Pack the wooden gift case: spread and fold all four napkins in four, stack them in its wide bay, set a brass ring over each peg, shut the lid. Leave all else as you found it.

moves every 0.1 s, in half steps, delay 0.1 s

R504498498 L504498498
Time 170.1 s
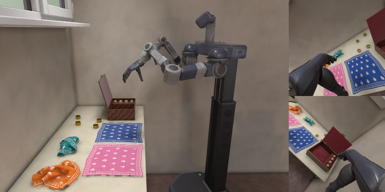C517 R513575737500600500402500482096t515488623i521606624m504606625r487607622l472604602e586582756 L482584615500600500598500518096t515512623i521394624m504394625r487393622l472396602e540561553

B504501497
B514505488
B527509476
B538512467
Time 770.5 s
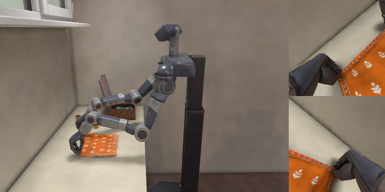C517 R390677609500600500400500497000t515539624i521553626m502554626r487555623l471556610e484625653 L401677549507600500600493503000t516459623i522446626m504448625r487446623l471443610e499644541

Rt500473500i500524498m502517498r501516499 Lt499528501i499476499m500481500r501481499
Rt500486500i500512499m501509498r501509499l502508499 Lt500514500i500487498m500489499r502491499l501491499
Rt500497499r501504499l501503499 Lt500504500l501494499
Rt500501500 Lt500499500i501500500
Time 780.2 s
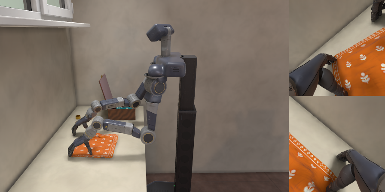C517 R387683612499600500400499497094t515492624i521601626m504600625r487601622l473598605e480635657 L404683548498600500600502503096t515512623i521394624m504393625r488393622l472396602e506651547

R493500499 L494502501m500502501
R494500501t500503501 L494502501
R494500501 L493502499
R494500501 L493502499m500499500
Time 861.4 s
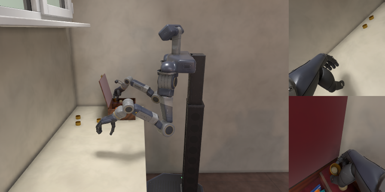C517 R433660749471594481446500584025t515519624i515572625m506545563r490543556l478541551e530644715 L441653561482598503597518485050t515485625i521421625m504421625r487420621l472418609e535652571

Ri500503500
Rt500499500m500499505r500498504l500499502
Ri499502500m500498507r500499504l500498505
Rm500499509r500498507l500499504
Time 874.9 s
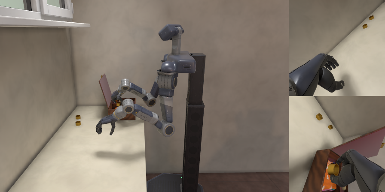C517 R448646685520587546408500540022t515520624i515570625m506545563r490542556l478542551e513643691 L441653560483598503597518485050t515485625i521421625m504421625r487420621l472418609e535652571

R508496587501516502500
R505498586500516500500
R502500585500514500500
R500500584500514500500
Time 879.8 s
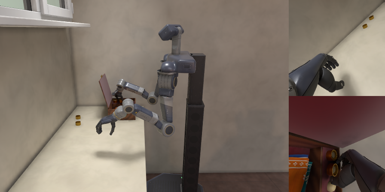C517 R444661749532587538424500565029t515516625i515577626m506544570r490541561l478540555e520644705 L441653561483598503597518485050t515485625i521421625m504421625r487420621l472418609e535652571

Rm500499504r500500502l500500503
Rm500500503r500500502l500500502
Rr500500502
Rr500500502
Rr500500502l501500501
hold
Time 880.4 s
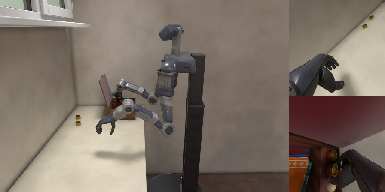C517 R444661749532587538424500565029t515516625i515577626m506544574r490541565l479540559e520644705 L441653561482598503597518485050t515485625i521421625m504421625r487420621l472418609e535652571

Rr500500501
Rl500499501
R503496501
R503492501
R500484500
R502478499
R503472496
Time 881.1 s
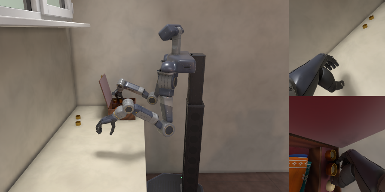C517 R444659749532587538424500565029t515516625i515577626m506544574r490541566l478539560e519644706 L441653561482598503597518485050t515485625i521421625m504421625r487420621l472418609e535652571

R503468494
R504470486
R505474479498498501500
R506478477
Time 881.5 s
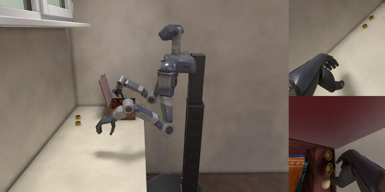C517 R445653747532587538424500565029t515516625i515577626m506544574r490541566l478539560e518643706 L441653561483598503597518485050t515485625i521421625m504421625r487420621l472418609e535652571

R507484476498498501500
R507488478
R505492484
R504496491
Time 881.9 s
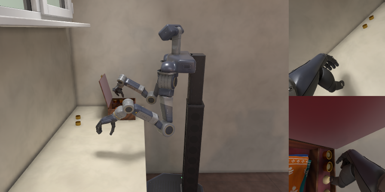C517 R446650742531587538423500564029t515516625i515577626m506544574r490541566l478539560e517643705 L441653561482598503597518485050t515485625i521421625m504421625r487420621l472418609e535652571

R503498496
hold
hold
hold
R505496488498498501500t500493500i500508500
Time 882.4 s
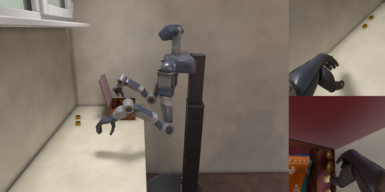C517 R446649742531587537423500564029t515516625i515577626m506544574r490541566l478539560e517643705 L441653561483598503597518485050t515485625i521421625m504421625r487420621l472418609e535652571

R508494473496496502500
R511492453496494505500
R513492439494492506500
R512490425492490506500
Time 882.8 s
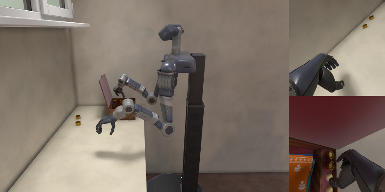C517 R447648734528589536421500561039t515510625i515584626m506544574r490541566l478539560e519645702 L441653561483598503597518485050t515485625i521421625m504421625r487420621l472418609e535652571

R512490416489490506500
R509490411489488506500
R509492411491486505500
R507494412493486504500
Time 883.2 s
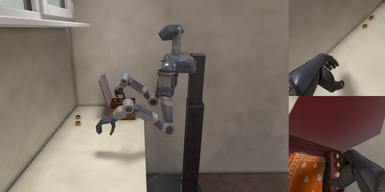C517 R449646716520593532416500554039t515510625i515584626m506544574r490541566l478539560e521646698 L441653560483598503597518485050t515485625i521421625m504421625r487420621l472418609e535652571

R505496411493486504500
R502500410493484504500
R498502412493482504500
R495502414494482501500
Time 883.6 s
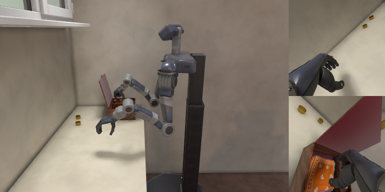C517 R449646696514595530410500543039t515510625i515584626m506544574r490541566l478539560e520647693 L441653560483598503597518485050t515485625i521421625m504421625r487420621l472418609e535652571

R492502413494482501500e481492490
R488504414495482503500
R483504414495482503500
R477506415494480501500
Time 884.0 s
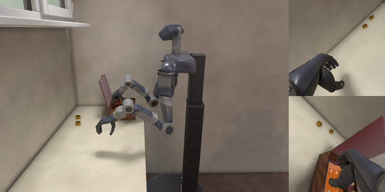C517 R447647677509596528405500531039t515510625i515584626m506544574r490541566l478539560e516645690 L441653560483598503597518485050t515485625i521421625m504421625r487420621l472418609e535652571

R471508420494480501500
R457514432496484502500
R444520446498490501500
R432526462498494501500
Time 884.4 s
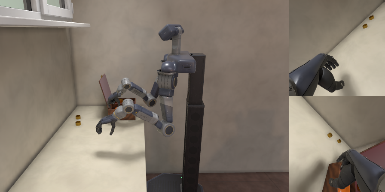C517 R438650660505596526402500518039t515510625i515584626m506544574r490541566l478539560e509641686 L441653560482598503597518485050t515485625i521421625m504421625r487420621l472418609e535652571

R423530475498496501500
R420534486498496501500
R421536492
R421538501
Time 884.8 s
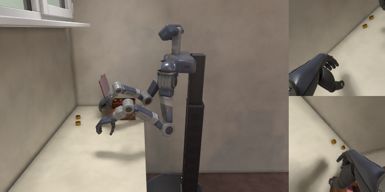C517 R421657654505597526401501515039t515510625i515585626m506544574r490541566l478539560e501635682 L441653560483598503597518485050t515485625i521421625m504421625r487420621l472418609e535652571

R423538509
R433538515
R444534519
R459526517
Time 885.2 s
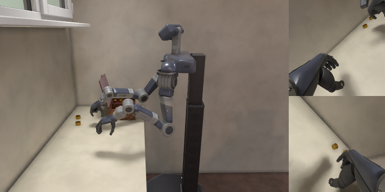C517 R406666655505597526401501515039t515510625i515585626m506544574r490541566l478539560e494629680 L441653560483598503597518485050t515485625i521421625m504421625r487420621l472418609e535652571

R472516515
R488508511
R498502505
R502500504501500502500
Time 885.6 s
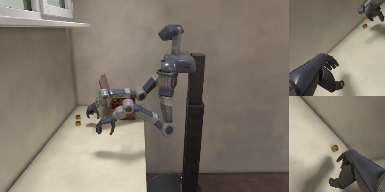C517 R400669657504597525401500515039t515510625i515585626m506544574r490541566l478539560e493627680 L441653560482598503597518485050t515485625i521421625m504421625r487420621l472418609e535652571

hold
B501500500
B507501500
B519504500
